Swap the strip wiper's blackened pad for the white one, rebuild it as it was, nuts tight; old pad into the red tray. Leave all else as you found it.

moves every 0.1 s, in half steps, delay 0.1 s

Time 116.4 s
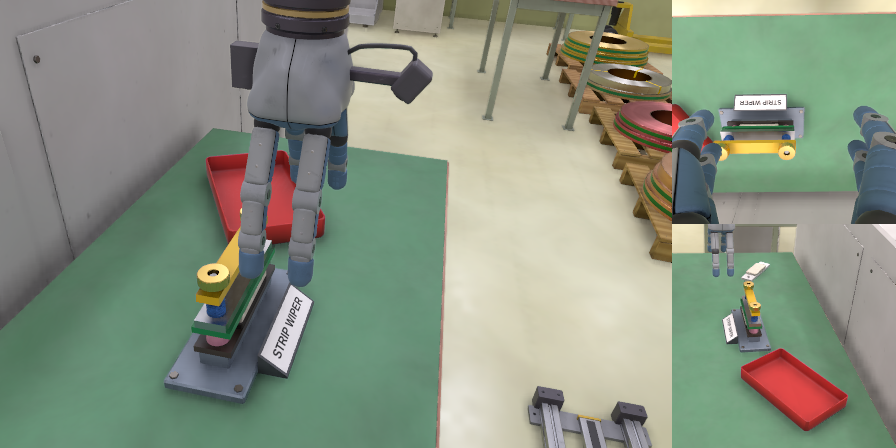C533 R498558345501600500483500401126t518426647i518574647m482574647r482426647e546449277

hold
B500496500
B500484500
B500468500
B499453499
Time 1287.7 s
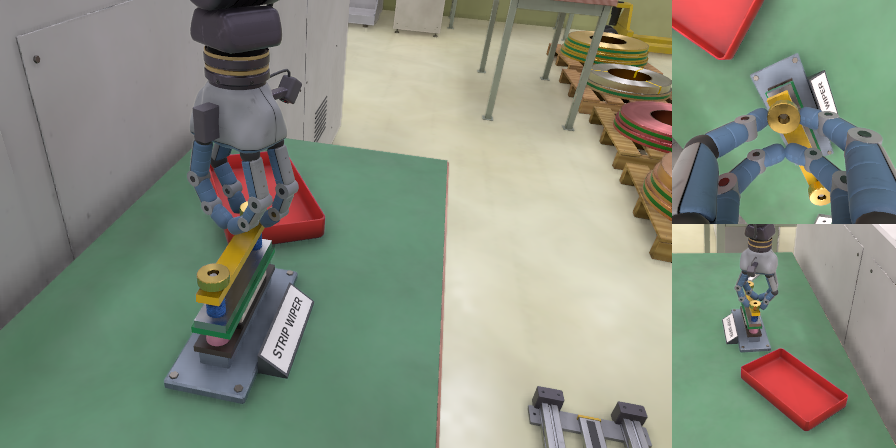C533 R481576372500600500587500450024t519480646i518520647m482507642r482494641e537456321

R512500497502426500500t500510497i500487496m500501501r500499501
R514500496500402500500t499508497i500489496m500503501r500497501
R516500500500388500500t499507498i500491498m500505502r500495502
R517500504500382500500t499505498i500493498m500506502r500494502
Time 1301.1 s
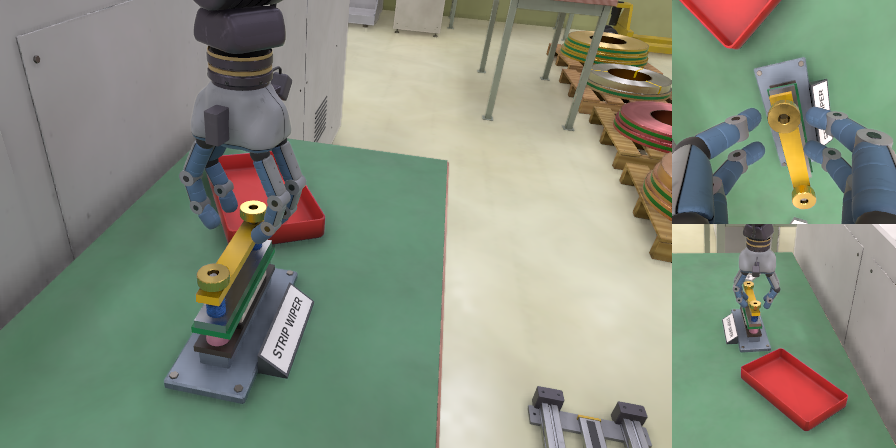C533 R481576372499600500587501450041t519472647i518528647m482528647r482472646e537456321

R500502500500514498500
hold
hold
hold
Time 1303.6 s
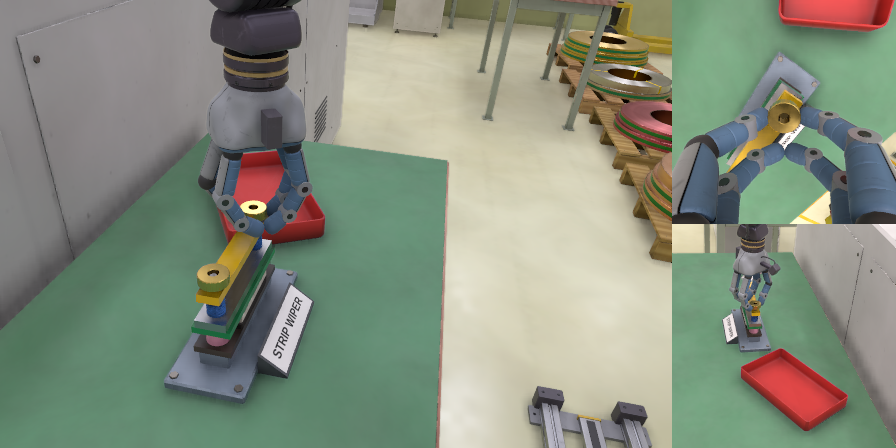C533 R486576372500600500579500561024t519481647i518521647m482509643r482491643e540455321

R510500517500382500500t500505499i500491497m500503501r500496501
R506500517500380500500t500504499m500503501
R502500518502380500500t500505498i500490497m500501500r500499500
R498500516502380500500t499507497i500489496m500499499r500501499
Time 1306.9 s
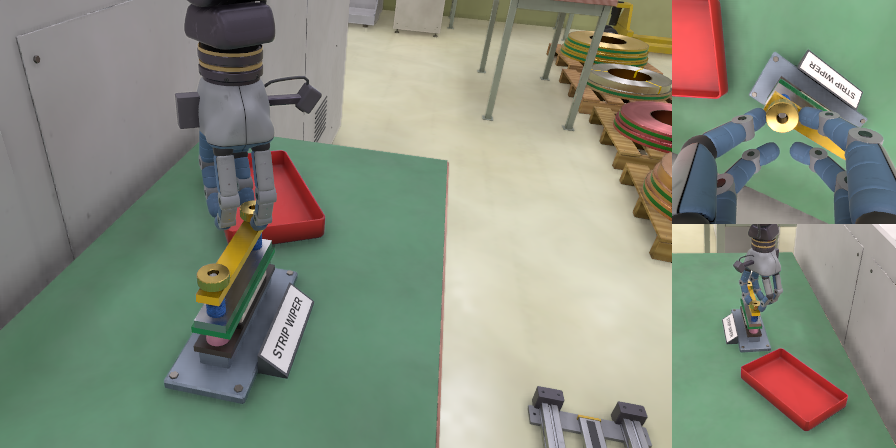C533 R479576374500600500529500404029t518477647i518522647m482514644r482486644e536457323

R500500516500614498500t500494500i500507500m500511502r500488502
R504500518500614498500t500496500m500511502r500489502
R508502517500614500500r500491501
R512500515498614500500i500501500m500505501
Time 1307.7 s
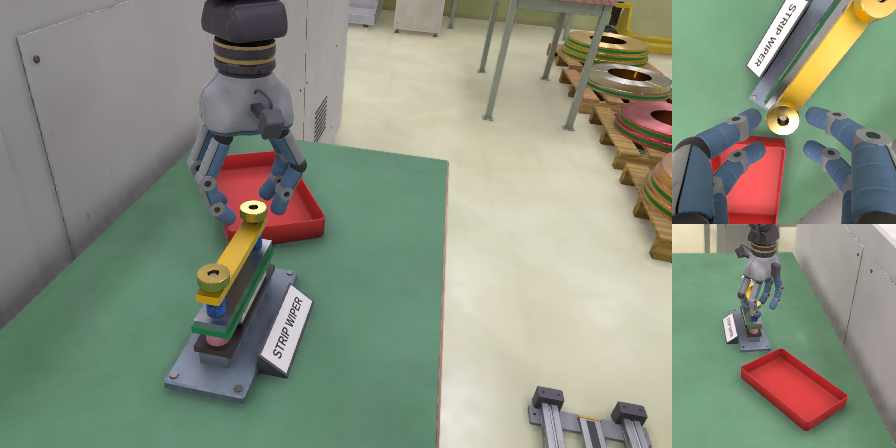C533 R482576380500600500404500473041t518472646i518528647m482527646r482472646e537458326

R516500498500614498500
R516500496498614500500
R515500492498614500500
R515500490498614500500
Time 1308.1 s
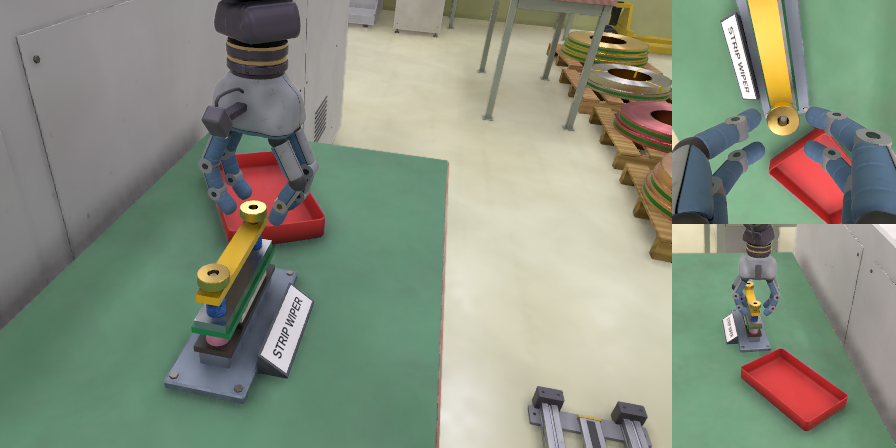C533 R485576380500600500414500550041t518472646i518528647m482528646r482472646e539457325

R511500487500612500500
R507500489500590500500
R503500494500548500500
hold
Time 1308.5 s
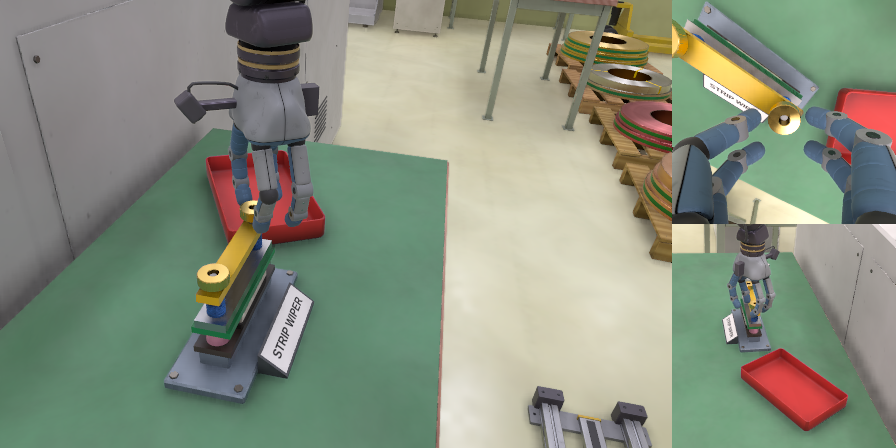C533 R487576377500600500465499594041t518472646i518528647m482528646r482472646e540456323

hold
hold
Rt500503500i500496499m500497500r500503500
Rt500506500i500494499m500495500r500506500
Rt500509500
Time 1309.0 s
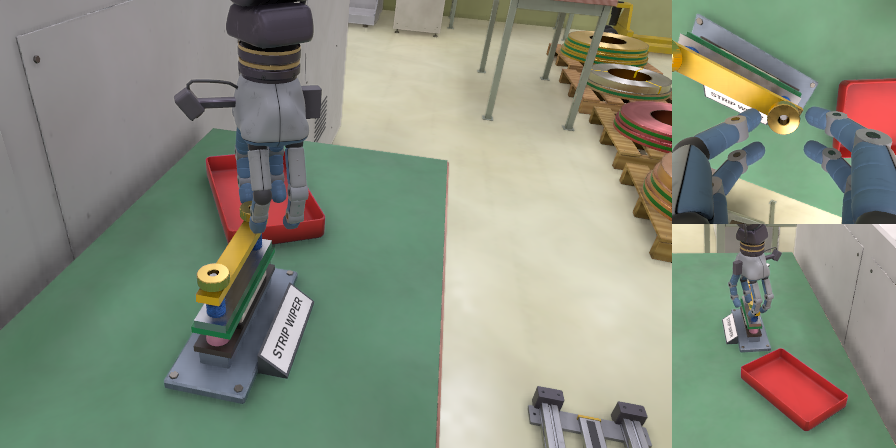C533 R488576377500600500467499594038t518473646i518527647m482527646r482473646e540456323

Rt500504500i500495500m500495500
Rt500504500i500496500m500495500r500504500
Rt500499500i500496500r500504500
Rt500503499i500497499m500497499r500503499
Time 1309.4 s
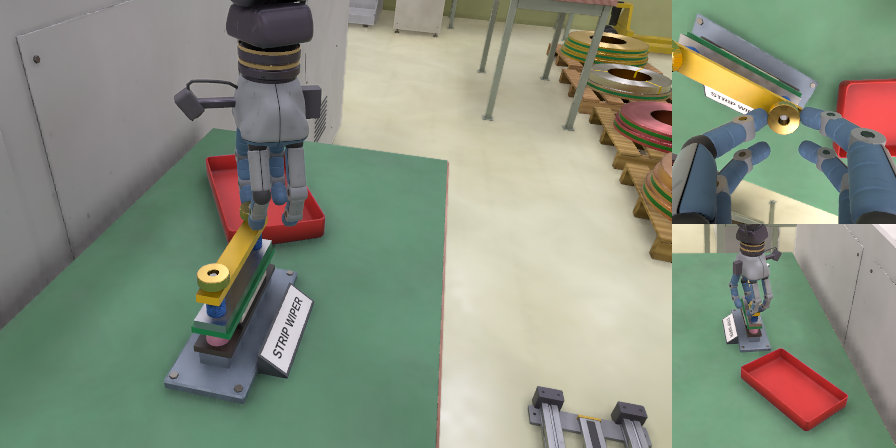C533 R488576377500600500467499594028t518479647i518522647m482521646r482479646e540456323

Rt500507498i500492498m500493498r500507498
Rt500511496i500487495m500488495r500511495
Ri500486495r500511496
R500500500500494500500t500511497i500484495m500491497r500509497
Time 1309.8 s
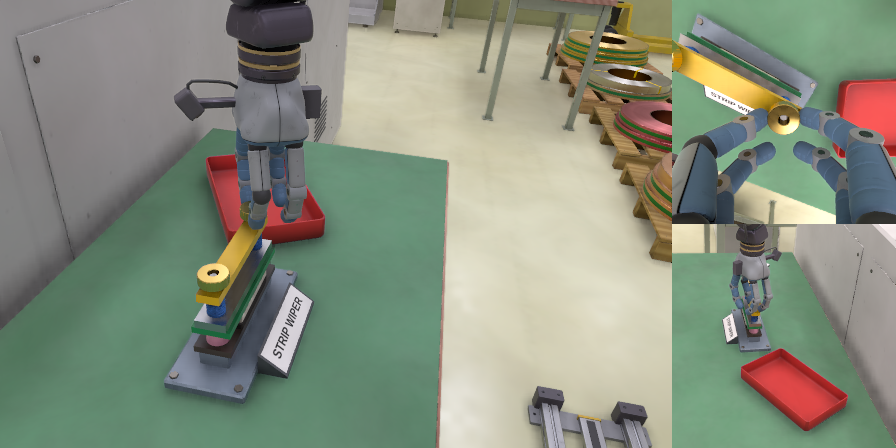C533 R487576377500600500467499594025t519480646i518521646m482512643r482488643e540456323

R500500502500486500500t500511497
R498500504500470500500i500484495
R497500506500450500500
R493500509500426500500
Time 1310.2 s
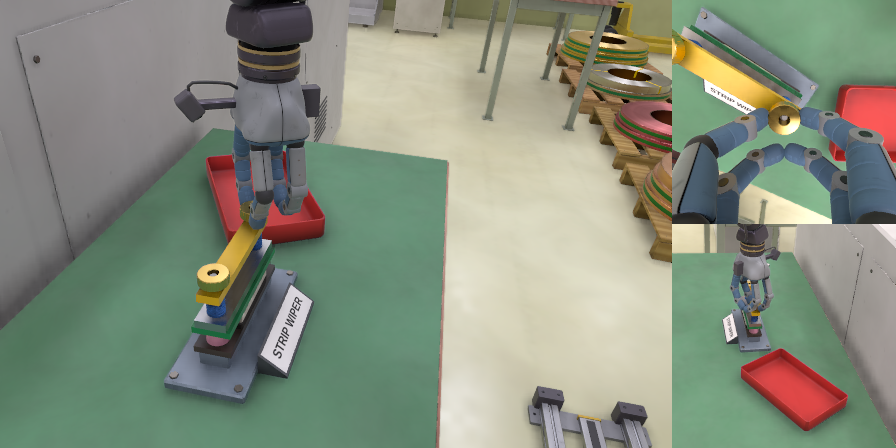C533 R487576378500600500457500590024t519480646i518521646m482507642r482493642e540456324

R489500511500402500500
R485500510502388500500i500486495m500501500r500500501
R485500508502382500500t499509497i500487496r500499501
R485500506502382500500t499508497i500489496m500502501
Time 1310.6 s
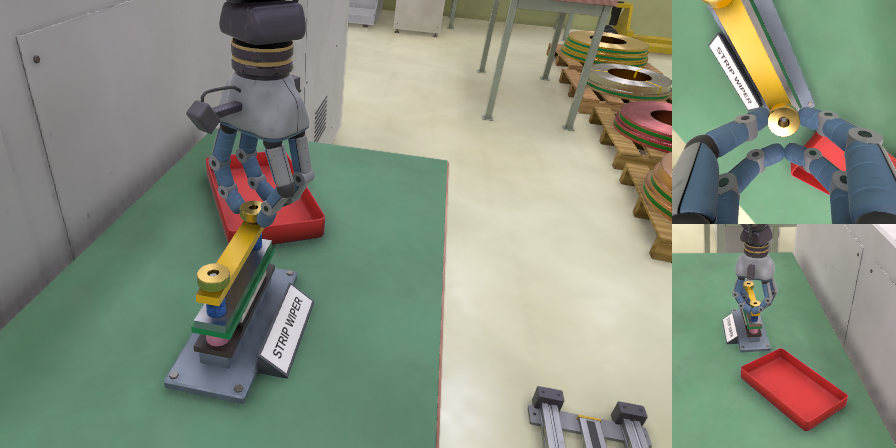C533 R485576379500600500408500539023t520481646i518520646m482507642r482492642e538457325

R483500506502382500500i500490497m500502501r500498500
R482498500502382502500i501490497m500502501
R482498498502382502500i501490497
R485500492500382500500t499511496i501487495m500498499r500502499
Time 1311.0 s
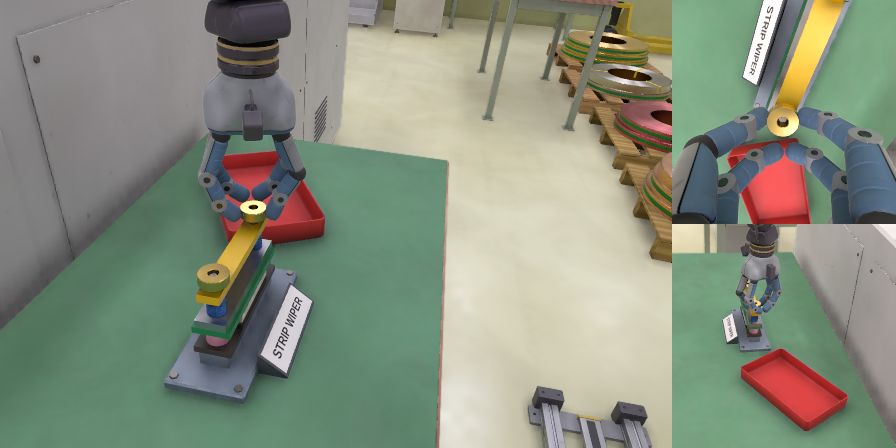C533 R482576380500600500409500459024t520480646i518520646m482509643r482491643e536458325

R485500490502380500500t499512496i501485495m500496499r500504499
R490500485500380500500t499511496i501487495m500498499r500502499
R490498485502382502500t499511496i501486495m500498499r500502499
R494500483500382502500i501486495m500498499
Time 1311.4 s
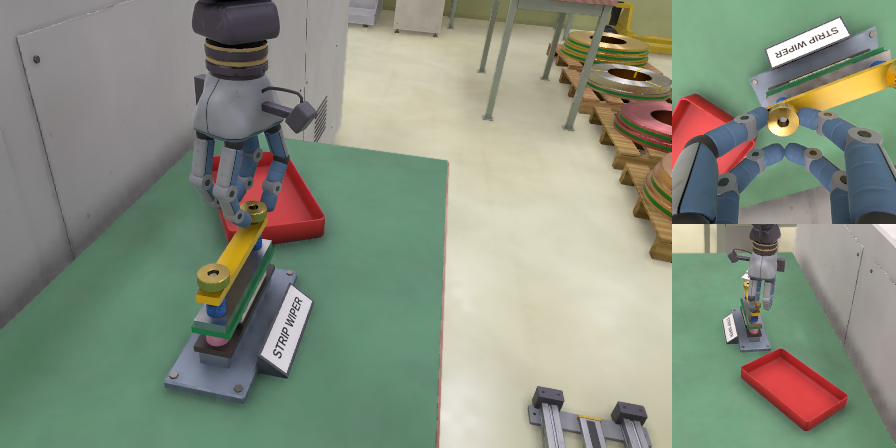C533 R479576377500600500468500405024t519480646i518520646m482507642r482493642e535458324

R500500480500382500500i501485495
R500500484500394500500i502486495
R503500488502416500500t499512496i502486495
R505500491500444502500i502485495r500502499
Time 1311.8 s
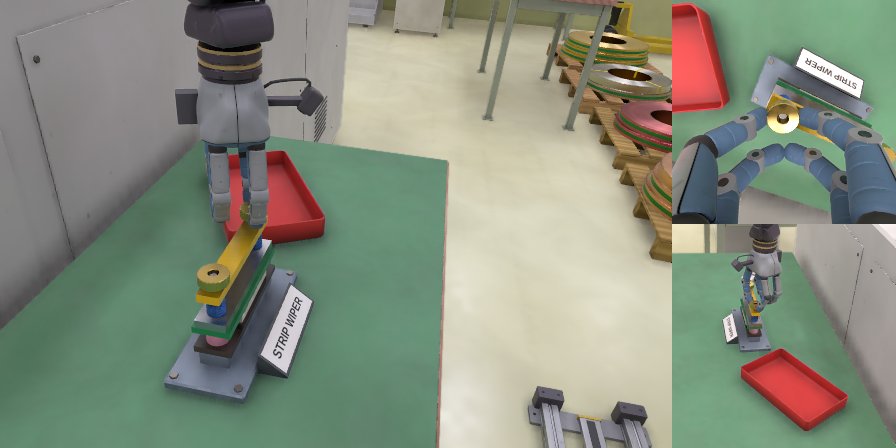C533 R479576374500600500543500410024t520480646i518520646m482507642r482493642e536457323

Ri502485495m500498499
R502500498500492500500t499510496i502488496m500501500r500500501
Rt499511496i502487496m500499500r500501500
Rt499512496i502486496
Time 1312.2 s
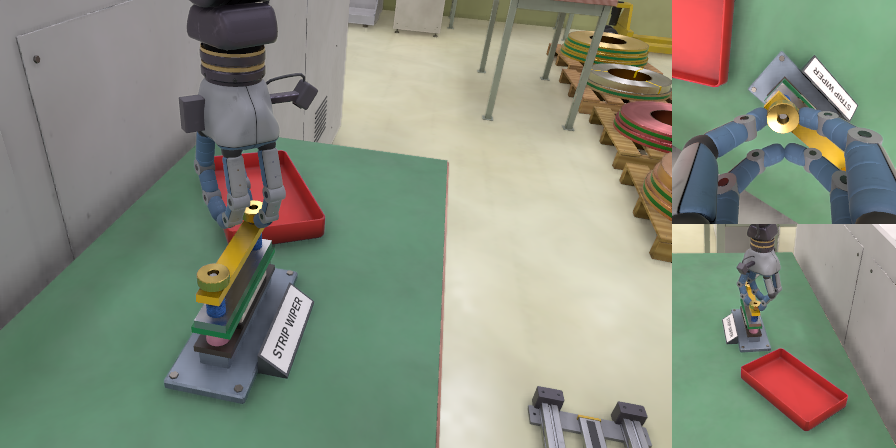C533 R480576373500600500558500419024t519480646i518520646m482507642r482493642e536457322

R500500500500504500500t500506498i501493498
R498500500500510500500t501500500i500501500m500500499r500500499
R498500502500520500500t500499500m500501500r500499500
R496500504500534500500i500501500
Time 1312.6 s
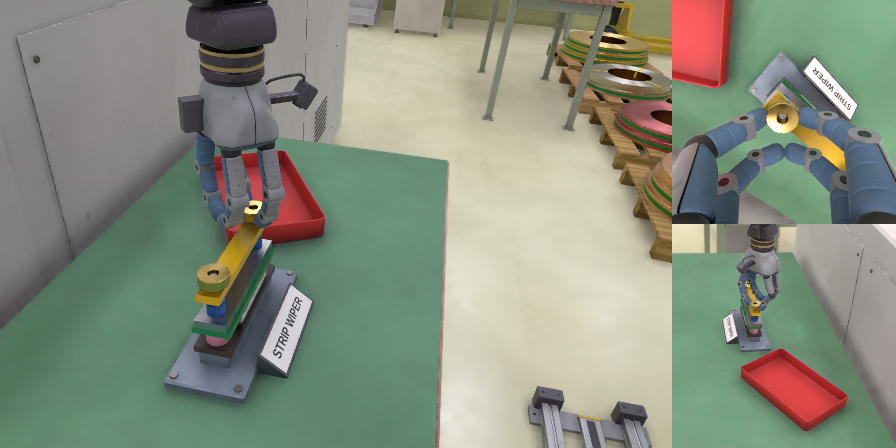C533 R480576373500600500556500417025t519479647i518520646m482507642r482493642e536457322

R497500508498560500500t499500500i500501500m500502500r500498500
R498500514498588500500t500499500i500501500r500498500
R500500518500608500500t500496500i500505500m500506501r500494501
R502500518500614500500t500493499i500507500m500514503r500486503
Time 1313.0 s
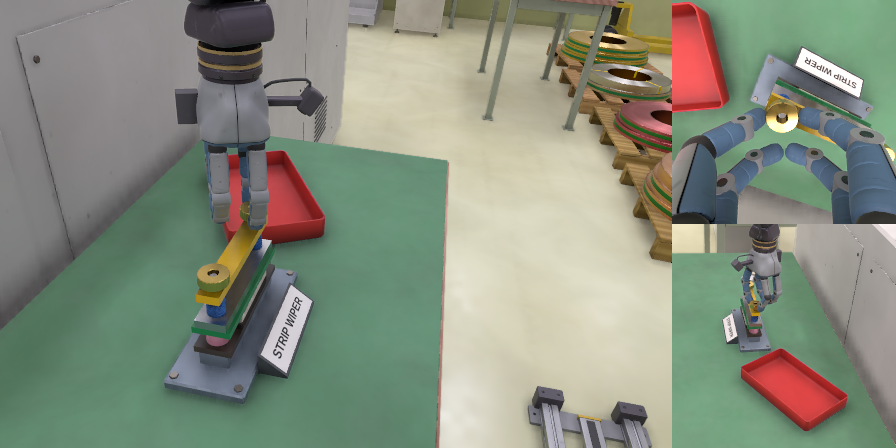C533 R479576375500600500519500402029t519477647i518522646m482509642r482491642e535458323

R504500516498616500500t500495500m500516504r500485504
R508500515498616500500t500498500i500503500m500513503r500487503
R512500515500616498500m500508502r500492502
R514500513500616498500
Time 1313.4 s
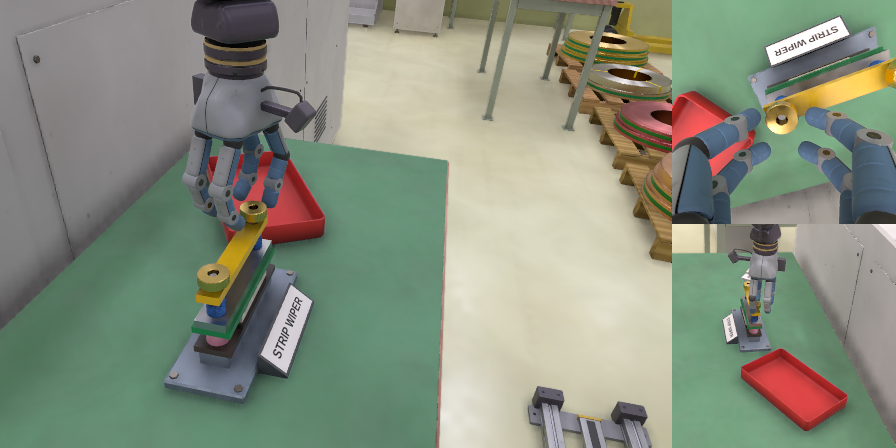C533 R480576378500600500442500418041t519471647i518528646m482523646r482477646e536458325

R515502508498616500500m500503501r500497501
R517500504498616500500
R518500502500616500500m500501500
R518500498500616500500
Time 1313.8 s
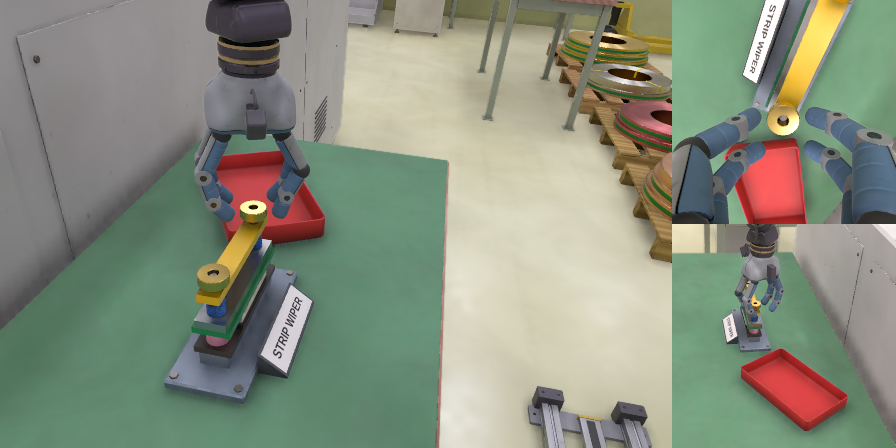C533 R483576380500600500400500496040t519472647i518528646m482528647r482472647e537458326

R515500494500616500500
R515500492498616500500
R513500488498616500500
R511500487500616500500
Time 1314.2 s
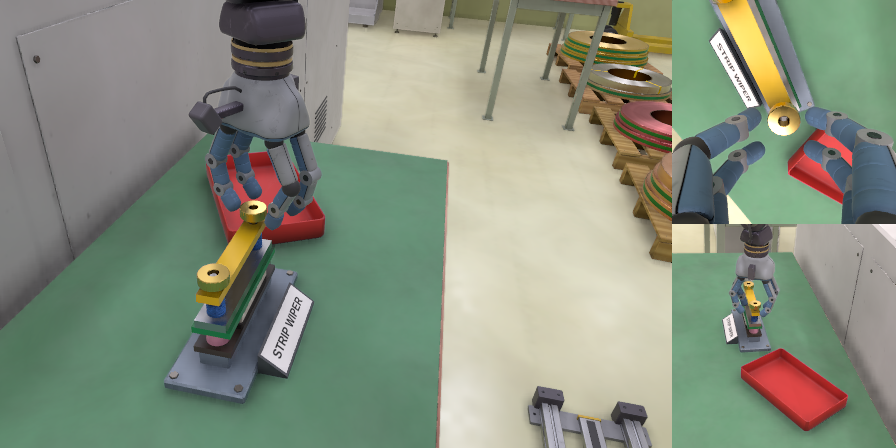C533 R487576379500600500428500570040t519472647i518528646m482528647r482472647e539456324

R506500483500616498500
R504500483498616500500
R500500482498616500500
R498500482498616500500
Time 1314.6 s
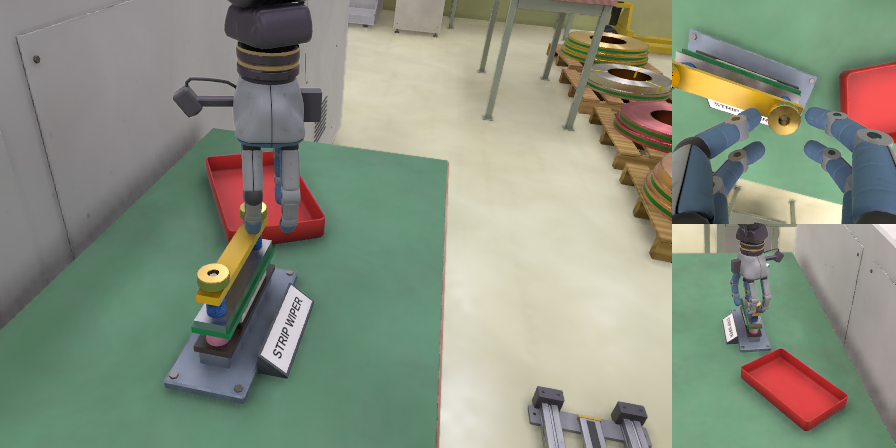C533 R488576376500600500502500600040t519472647i518528646m482528647r482472647e540455322

R494502483500616498500
R490500485500616500500
R486500487500616500500
R485500492498616500500
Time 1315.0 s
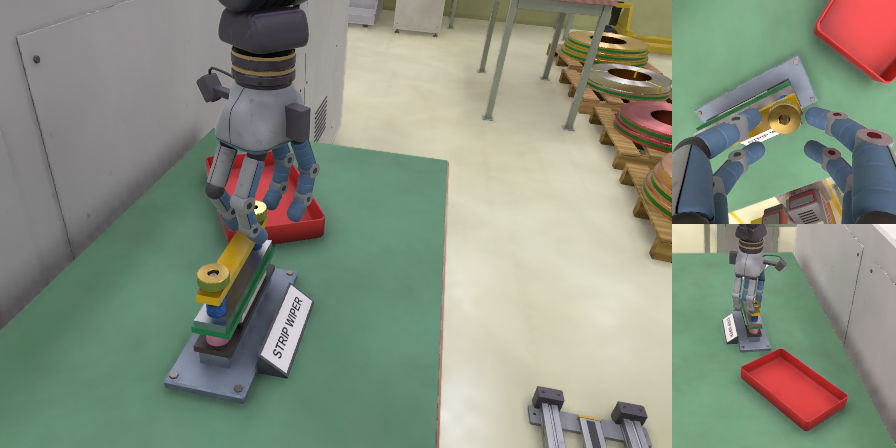C533 R486576372500600500574500568040t519472647i518528646m482528647r482472647e540455321

R483502494498616500500
R483500496498616500500
R482498500500616500500
R482500504500616500500
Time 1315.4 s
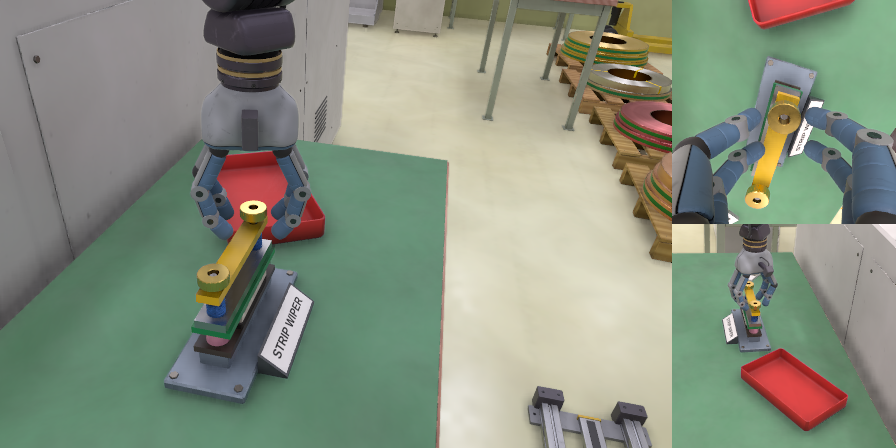C533 R483576371500600500600500493040t519472647i518528646m482528647r482472647e538455321

R486500504500592500500
R494500503498548500500
hold
hold
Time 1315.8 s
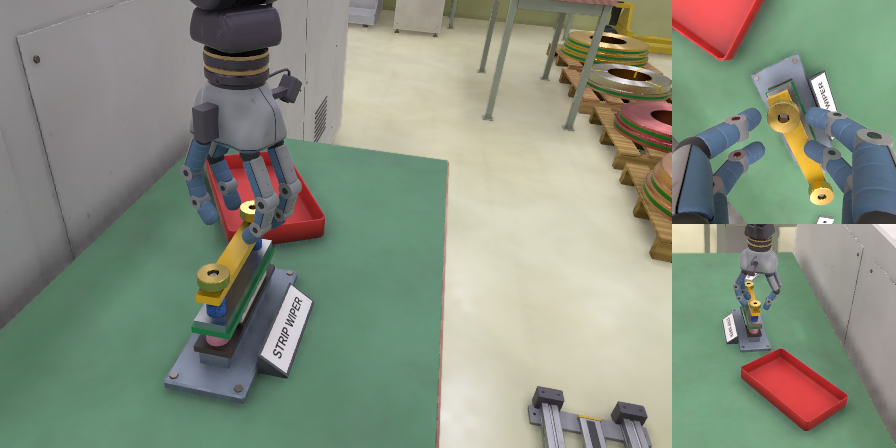C533 R481576372500600500583500445040t519472647i518528646m482528647r482472647e537456322

hold
Rt500504500i500497500m500497500r500504500
Rt500505500i500494500m500495500r500505500
Rt500505500i500490500r500505500
Rt500505500i500496500m500495500r500506500
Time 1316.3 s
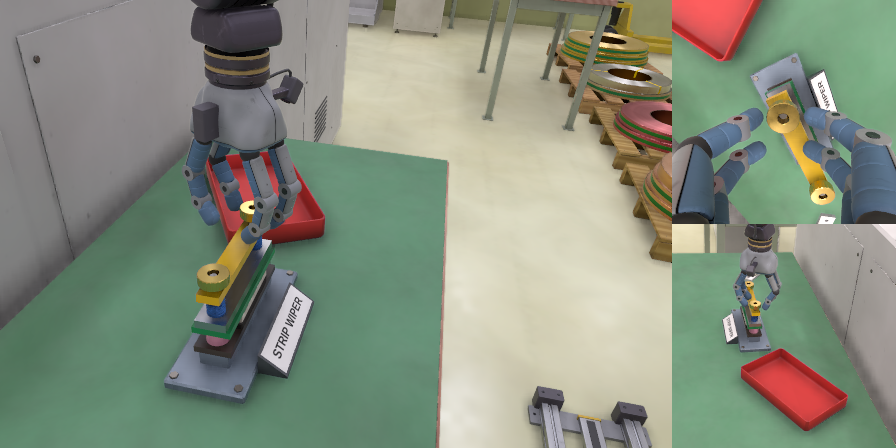C533 R481576372500600500583500445033t519475647i518525646m482525647r482476647e537456322

Rt500505500i500496500m500495500r500505500
Rt500505500i500501500m500495500r500504500
Rt500504498i500493498m500495498r500505498
Rt500508497i500486496m500490496r500510496
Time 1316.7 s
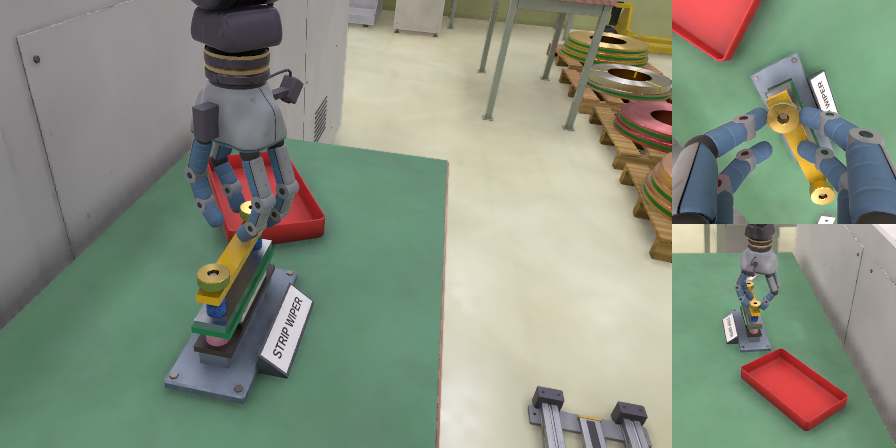C533 R481576372500600500583500445027t519479647i518522647m482519647r482481647e537456322

Rt500511495i500481493m500487494r500514494
Ri500483494m500489496
R500500500500496500500t500513496i500482494m500492498r500508497
R502500500500486500500r500504499
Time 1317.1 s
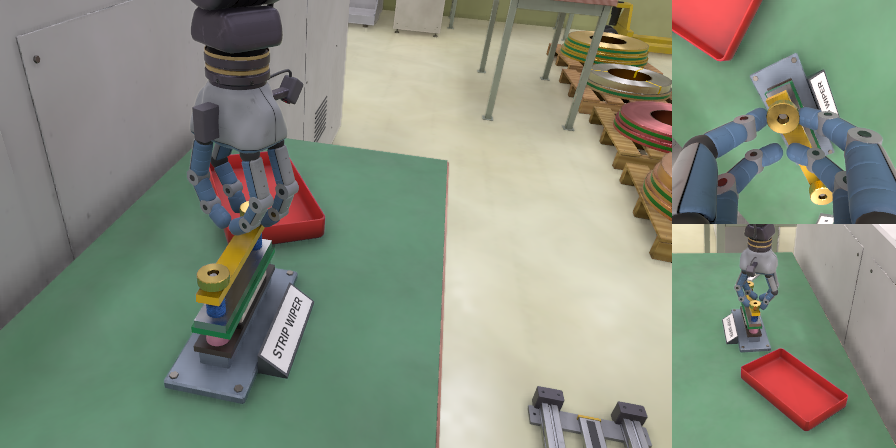C533 R481576372500600500584500445024t519480646i518520646m482507641r482493641e537456322

R504500498502470500500
R508500497502450500500
R512500497500426500500t499510497i500484495m500499500r500501500
R514500498500402500500t499509497i500486496m500502501r500499501
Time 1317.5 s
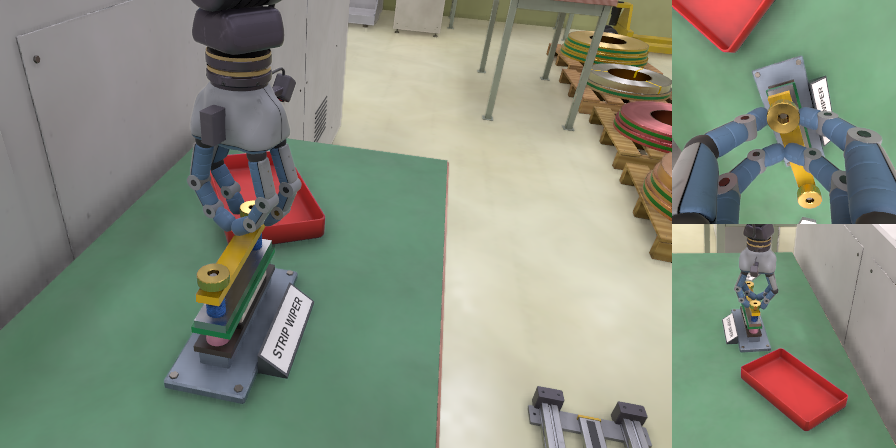C533 R482576372500600500595500468024t520480647i518520646m482507642r482494642e538456321

R516500500500388500500t499508497i500488496m500503501r500498501
R516500502502382500500t499507497i500489496m500504501r500496501
R517500508502380502500t499505498i500491497m500505501r500495501
R513498511500380500500m500504501r500496501
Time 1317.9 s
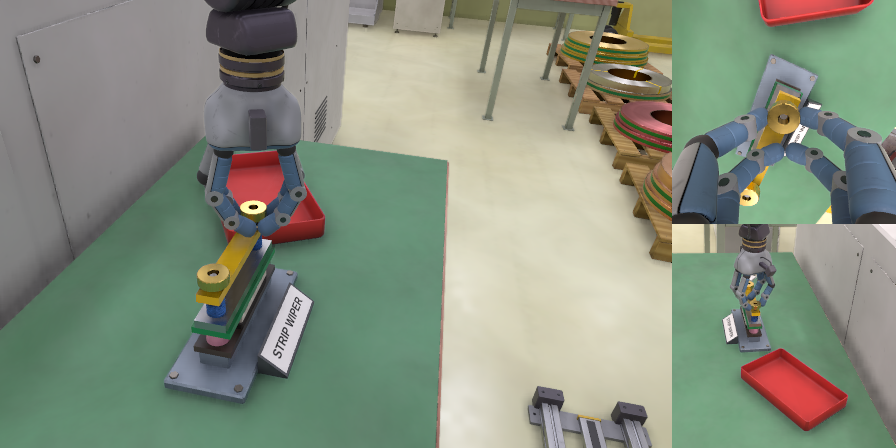C533 R485576372500600500590500544025t519480646i518521647m482510643r482491643e540455321

R512498515500382500500t500508497i500485495m500498499r500502499
R508500515502382500500t500511496i500481493m500493497r500507497
R508500515502380500500m500492497r500508497
R502500518500380500500t499512496i500481493r500506498
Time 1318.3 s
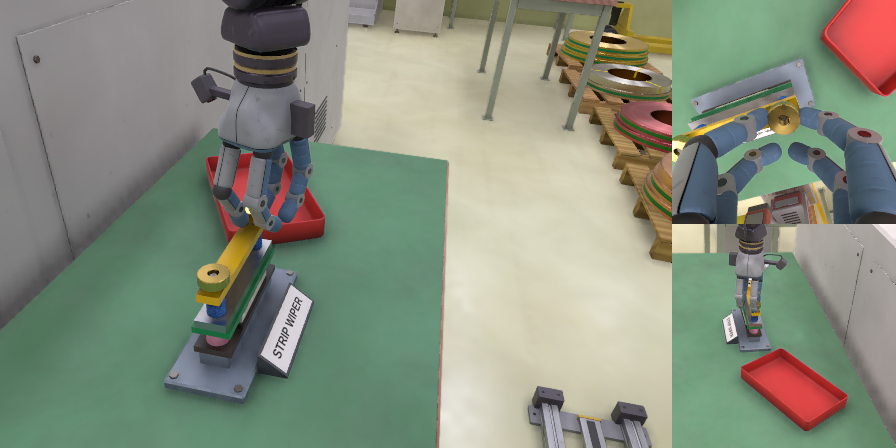C533 R488576375500600500529500596024t519480646i518520647m482508642r482492642e540455322

R498500516500380500500
R498500516500382500500
R492500515500382500500t499511497i500482494m500498500r500502500
R489500513500380500500
